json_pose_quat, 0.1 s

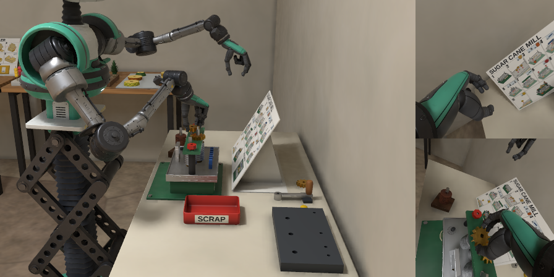R 405 48 197, -1 2 -100, 60 80 1, 38, tips 15 18 124, 23 73 125, 6 70 125, -10 43 56, -22 42 51. L 561 350 336, 0 0 -100, -100 1 0, 38, tips 16 -20 124, 24 -73 126, 6 -73 125, -10 -40 66, -22 -40 59. Base. Camera 538 -1520 692, -5 94 -33, 100 5 0
{"right": {"position": [0.405, 0.048, 0.197], "rotation": [0.005, -0.315, -0.949, -0.008], "gripper": 0.038, "thumb": [0.015, 0.018, 0.124], "index": [0.023, 0.073, 0.125], "middle": [0.006, 0.070, 0.125], "ring": [-0.010, 0.043, 0.056], "little": [-0.022, 0.042, 0.051]}, "left": {"position": [0.561, 0.350, 0.336], "rotation": [0.002, 0.702, -0.712, 0.000], "gripper": 0.038, "thumb": [0.016, -0.020, 0.124], "index": [0.024, -0.073, 0.126], "middle": [0.006, -0.073, 0.125], "ring": [-0.010, -0.040, 0.066], "little": [-0.022, -0.040, 0.059]}, "base": [0.000, 0.000, 0.000]}

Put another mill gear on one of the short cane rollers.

{"right": {"position": [0.405, 0.048, 0.195], "gripper": 0.023, "thumb": [0.017, 0.035, 0.121], "index": [0.023, 0.067, 0.124], "middle": [0.006, 0.061, 0.122], "little": [-0.021, 0.041, 0.051]}, "left": {"thumb": [0.015, -0.020, 0.124], "little": [-0.021, -0.040, 0.059]}}
